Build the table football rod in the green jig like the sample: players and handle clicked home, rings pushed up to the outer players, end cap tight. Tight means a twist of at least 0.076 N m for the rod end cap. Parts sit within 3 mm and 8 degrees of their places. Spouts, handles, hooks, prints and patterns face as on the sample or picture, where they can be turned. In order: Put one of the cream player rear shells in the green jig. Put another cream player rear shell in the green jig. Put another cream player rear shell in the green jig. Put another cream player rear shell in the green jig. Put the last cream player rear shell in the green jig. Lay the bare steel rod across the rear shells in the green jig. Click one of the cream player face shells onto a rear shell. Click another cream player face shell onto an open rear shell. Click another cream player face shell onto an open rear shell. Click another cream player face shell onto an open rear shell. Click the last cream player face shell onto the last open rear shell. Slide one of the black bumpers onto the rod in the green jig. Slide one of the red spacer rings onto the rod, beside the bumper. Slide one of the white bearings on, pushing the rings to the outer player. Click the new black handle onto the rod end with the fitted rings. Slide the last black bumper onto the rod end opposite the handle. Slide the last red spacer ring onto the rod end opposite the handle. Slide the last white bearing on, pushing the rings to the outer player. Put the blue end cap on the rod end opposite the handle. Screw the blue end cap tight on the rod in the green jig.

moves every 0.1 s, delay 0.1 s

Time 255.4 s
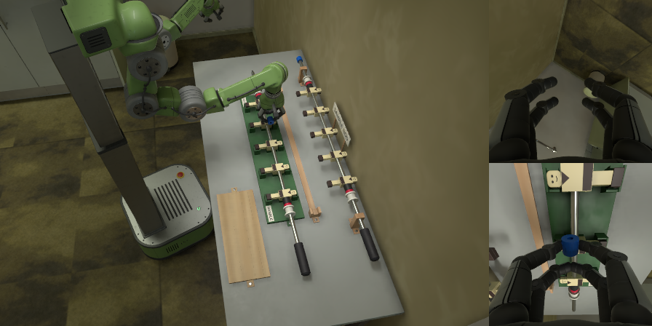C555 R520782503498599513401500483018t519483645i518517646m482505641r482496641e449733471 L455782676506579561420540455041t518528647i518472647m482472646r482528647e402746580

R490499567
R488499567
R486499567501501500500
R485500566
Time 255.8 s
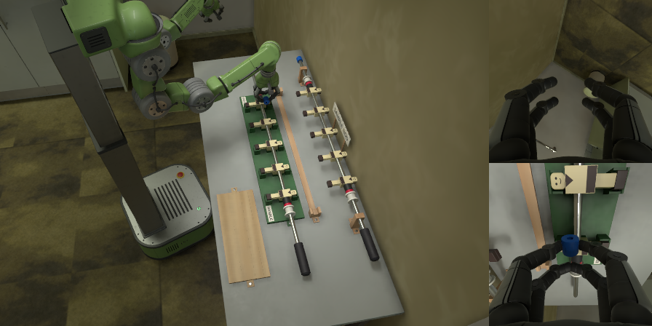C555 R516782531498599513401500483018t519483645i518517646m482505641r482496641e454733482 L455782676506579561420540455041t518528647i518472647m482472646r482528647e402746579

R485500566
R485499566
R485499566e509483540
R485500566
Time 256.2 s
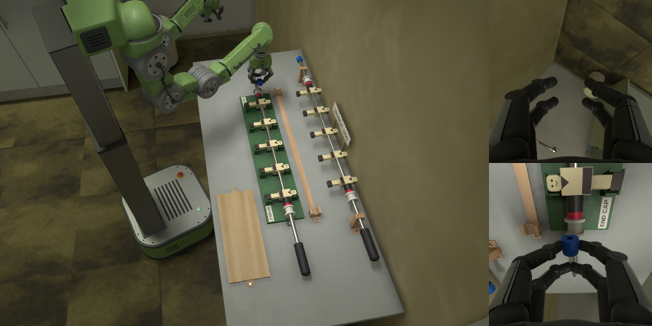C555 R510783559498599512401500484018t519483645i518517646m482505641r482496641e458730497 L455782676506579561420540455041t518528647i518472647m482472646r482528647e402746579

R484504565
R485510562
R489522546
R493530528
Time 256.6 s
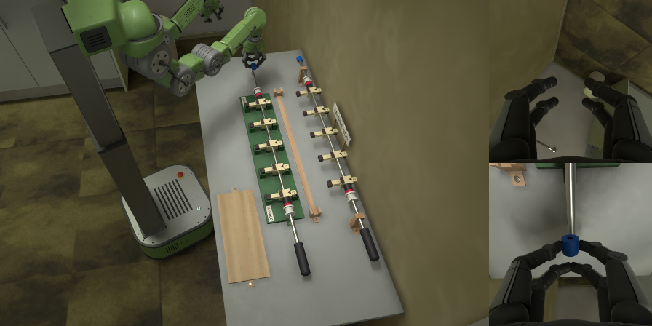C555 R504785587497599512401499484018t519483645i518517646m482505641r482496641e461720516 L455782676506579561420540455041t518528647i518472647m482472646r482528647e402746579

R496525511
R499512502
hold
R499500499
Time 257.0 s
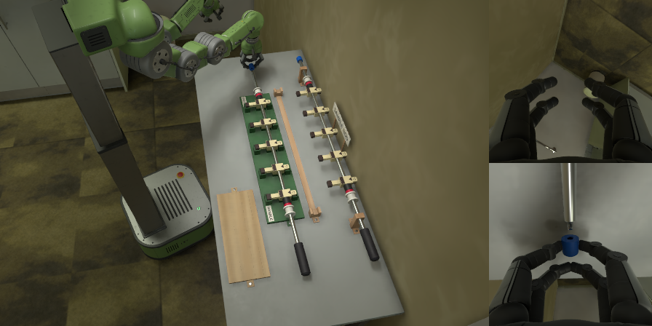C555 R503795594498599512401500484018t519483645i518517646m482505641r482496641e463717523 L455782676506579561420540455041t518528647i518472647m482472646r482528647e402746579

hold
R499499499
hold
hold
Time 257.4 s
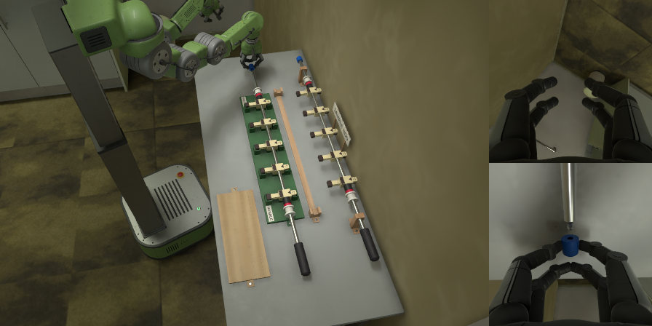C555 R503795595498599513401500484018t519483645i518517646m482505641r482496641e463717523 L455782676506579561420540455041t518528647i518472647m482472646r482528647e402746579

hold
hold
R499499497
R499498496
R500498496
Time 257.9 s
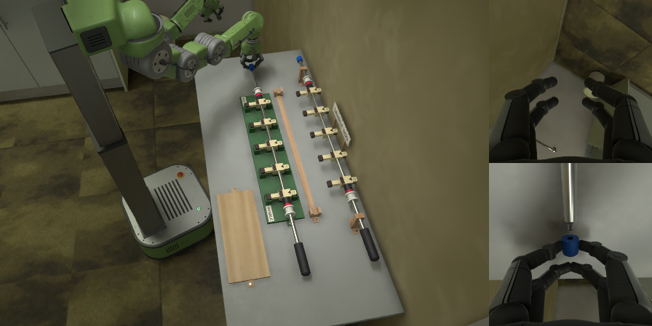C555 R503795594498599513401500484018t519483645i518517646m482505641r482496641e462717522 L455782676506579561420540455041t518528647i518472647m482472646r482528647e402746579

hold
hold
R499499495501500500500
R499499492
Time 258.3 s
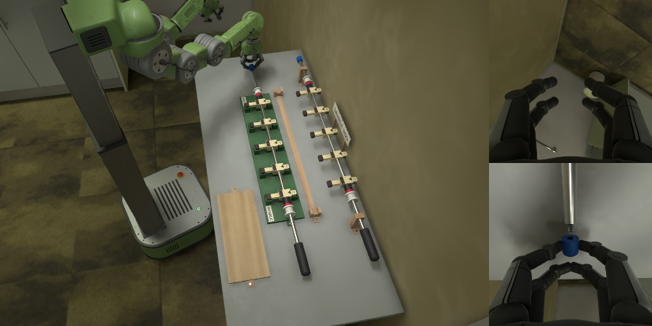C555 R503795594498599513401500484018t519483645i518517646m482505641r482496641e462717522 L455782676506579561420540455041t518528647i518472647m482472646r482528647e402746579

R500499491
R500498492
R500499491
R500499491
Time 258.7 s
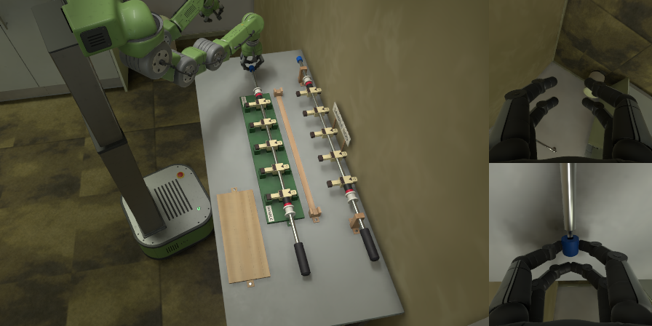C555 R503795591498599514401500484018t519483645i518517646m482505641r482496641e461721519 L455782676506579561420540455041t518528647i518472647m482472646r482528647e402746579

R501499492
R500500493501500499500
R499499494501500495500
R498499495502500489500
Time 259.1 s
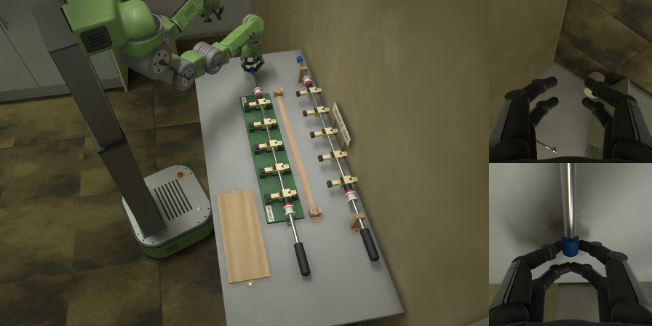C555 R503795589498599515401501484018t518483645i518517646m482505641r482496641e461723516 L455782676506579561420540455041t518528647i518472647m482472646r482528647e402746579

R497500495503500482500
R496500495503500477500
R495501495504500473500
R495502495504500471500
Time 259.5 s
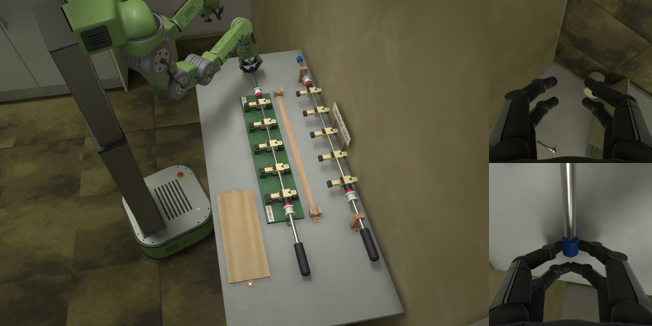C555 R503795589521596519404524484018t518483645i518517646m482505641r482496641e451732510 L455782676506579561420540455041t518528647i518472647m482472646r482528647e402746579

R495502495504500471500
R496502495504500472500
R497502495504500475500
R497502495503500481500
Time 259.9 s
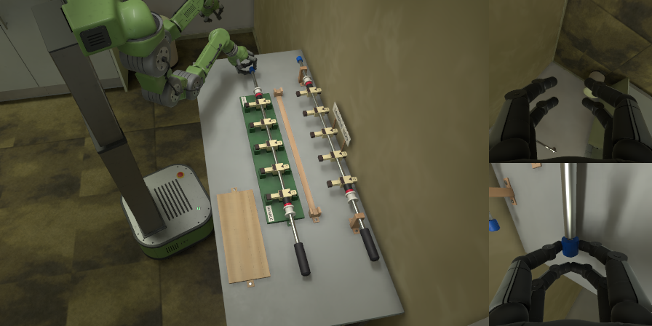C555 R502795589557579524422561487018t518484645i518517646m482505641r482496641e439743501 L455782676506579561420540455041t518528647i518472647m482472646r482528647e402746579

R498501495502500489500
hold
hold
Rt500525488i500463479m500476485r500524485
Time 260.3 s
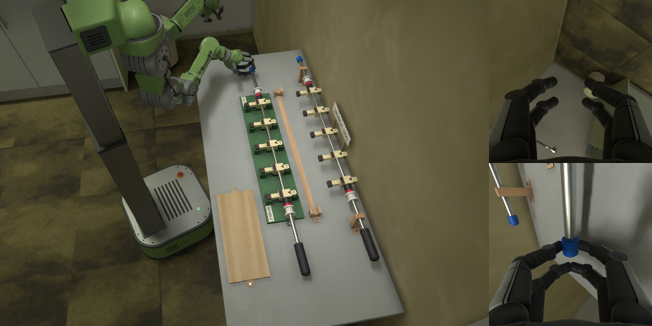C555 R502796589570566527434574489018t518484645i518517646m482505641r482496641e435746498 L455782676506579561420540455041t518528647i518472647m482472646r482528647e402746579

R499499495t500509497i500486495m500491496r500509496
R498498495t500499500i500500501m500500501r500500501
Rt500499500i500501500m500501500r500499500
Rt500499499i500501499m500501499r500499499
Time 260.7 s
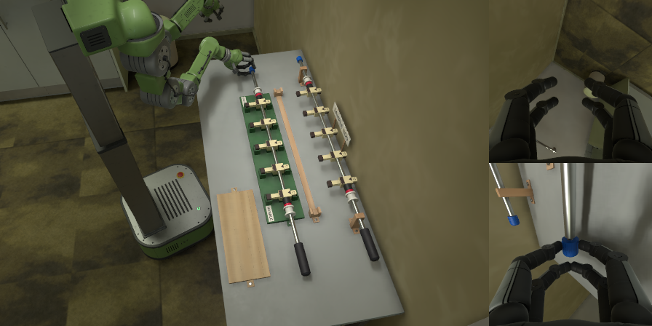C555 R502795588570566527434574489022t518482646i518519647m482507642r482494642e435746498 L455782676506579561420540455041t518528647i518472647m482472646r482528647e402746579

Rt500498500i500501499m500501499r500499499
Rt500495500i500504499m500507501r500493501
Rt500494501i500505500m500512503r500488503
Rt500496501i500504500m500513504r500486504
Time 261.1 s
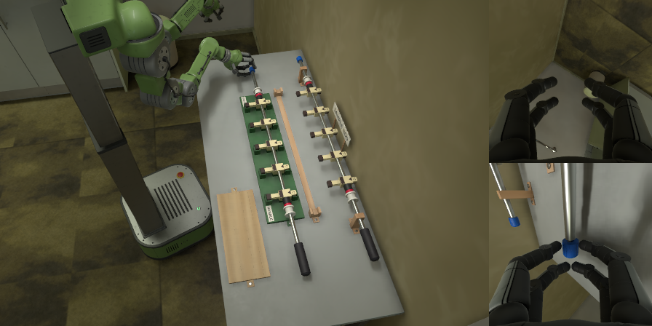C555 R502795587570566527434574489028t518478646i518522646m482511642r482490642e435746497 L455782676506579561420540456041t518528647i518472647m482472646r482528647e402746579

Rm500511504r500489504
Rr500493502
R500500500m500504501r500496501
hold
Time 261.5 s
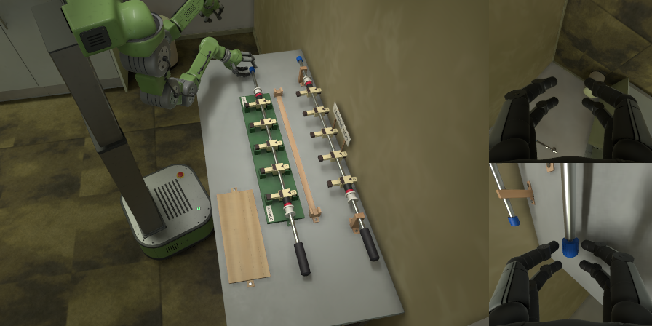C555 R502795588570566527434574489034t518475647i518525646m482523646r482477646e435746498 L455782676506579561420540455041t518528647i518472647m482472646r482528647e402746579

hold
Rm500501500
hold
R496494498
R491486497500501500500
R492479498
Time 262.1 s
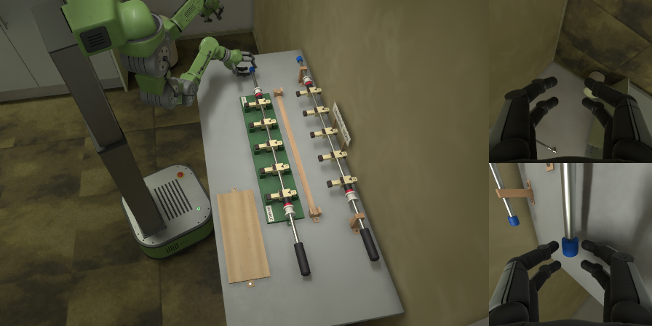C555 R501795588570566527434574489034t518475647i518525646m482525646r482476646e434746498 L455782676506579561420540455041t518528647i518472647m482472646r482528647e402746579

R501475500
R512479502
R520487504
R525494506
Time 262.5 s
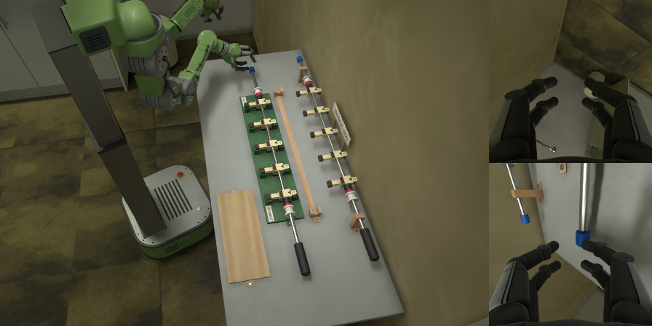C555 R501786588570566526434574489034t518475647i518525646m482525646r482476646e435744498 L455782676506579561420540455041t518528647i518472647m482472646r482528647e402746579

R529497505
R533503504
R538512504
R530516504
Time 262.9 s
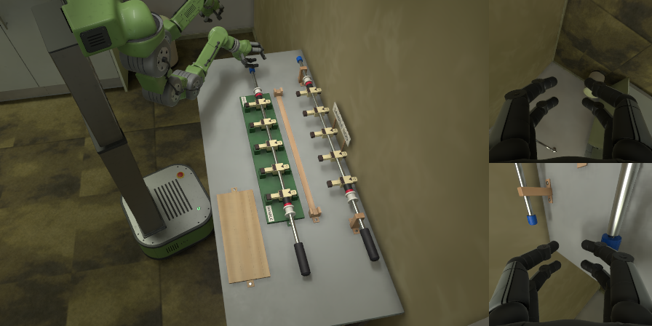C555 R514785591570566526434574489034t518475647i518525646m482525646r482476646e440741503 L455782676506579561420540455041t518528647i518472647m482472646r482528647e402746579

R511516501
R495510498
R486503496
R483500495i500505501
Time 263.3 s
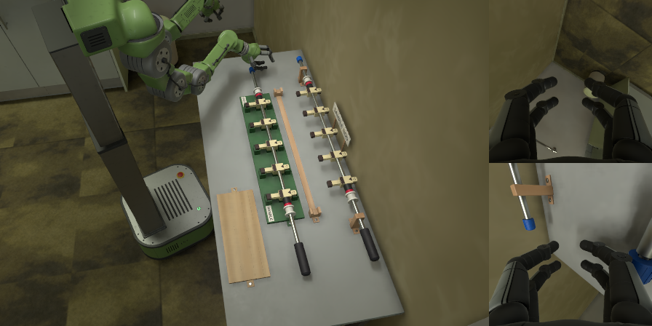C555 R522791593570566526434574489030t518475647i518521646m482525646r482476646e444739507 L455782676506579561420540456041t518528647i518472647m482472646r482528647e402746579

R482499494i500507501
R483499495i500508501
R484499495i500510501
R484499495i500512502
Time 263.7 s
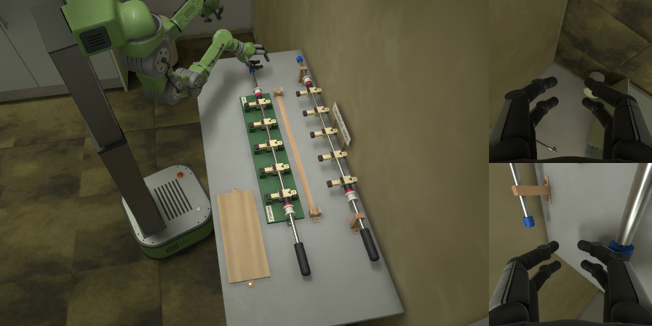C555 R515788592570567526434574489027t518475647i518518645m482525646r482476646e441741504 L455782676506579561420540455041t518528647i518472647m482472646r482528647e402746579

R483501495i500513502
R482502495i500515502
R482503495i500516502
R487500496i500517502
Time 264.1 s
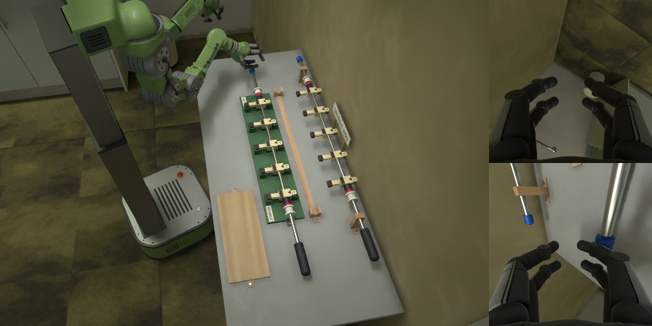C555 R509787591570566526434574489028t518475647i518519645m482525646r482476646e438743502 L455782676506579561420540455041t518528647i518472647m482472646r482528647e402746579

R494494497i500515502
R506492499i500514502
R519496502i500510502
R531504504i500505501
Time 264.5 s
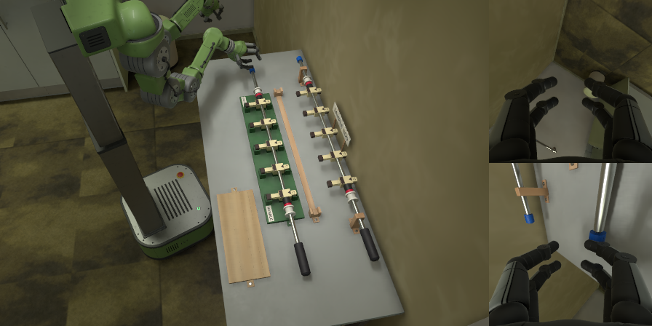C555 R507785590570566526434574489040t518475647i518531647m482525646r482476646e437743501 L455782676506579561420540455041t518528647i518472647m482472646r482528647e402746580

R538512505i500502501
R530518503i500500501
R512517500i500497500
R496511497i500495499
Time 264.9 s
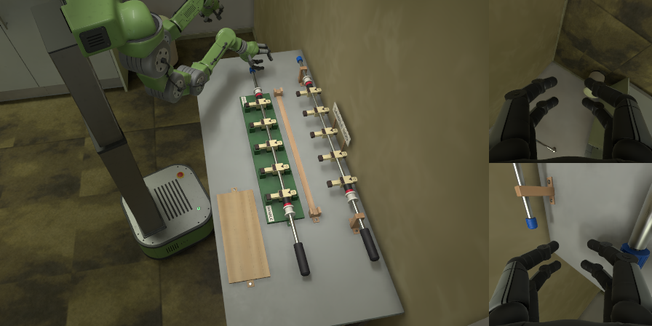C555 R521789593570567525434574489043t518475647i518534648m482525646r482476646e444739507 L455782676506579561420540455041t518528647i518472647m482472646r482528647e402746579

R486505495i500496499
R482501495
R482499495
R483499495
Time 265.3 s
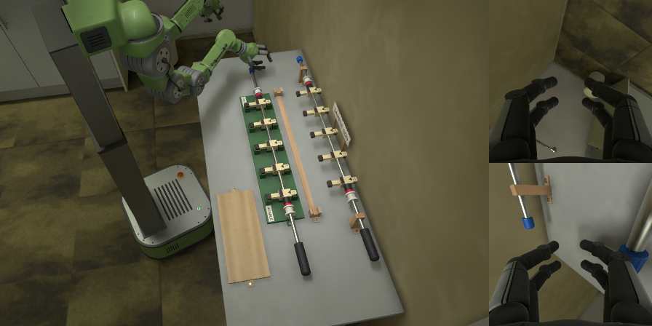C555 R518790592570567526433574489030t518475647i518521647m482525646r482476646e443740506 L455782676506579561420540456041t518528647i518472647m482472646r482528647e402746579

R484498495i500508500
R483499495i500511500
R483500495i500512501
R482502495i500514502
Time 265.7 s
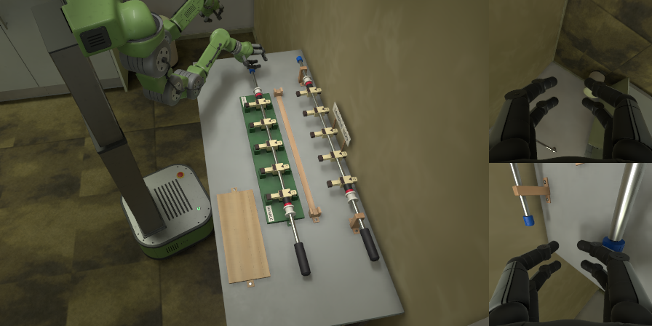C555 R513788591570567526434574489027t518475647i518518645m482525646r482476646e440742503 L455782676506579561420540455041t518528647i518472647m482472646r482528647e402746580

R482503495i500517503
R487500496i500517503
R494493497i500516502
R506491499i500514502
